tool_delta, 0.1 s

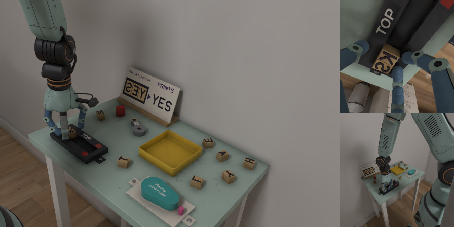R -265 518 722, -3 100 2, -63 0 -78, 42, tips 0 -54 146, 14 9 146, -13 9 146. Base. Camera 550, 4 52 86, 100 -7 0

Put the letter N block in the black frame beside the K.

R500500500500500500506t500501500i502501500m497501500 B500500500
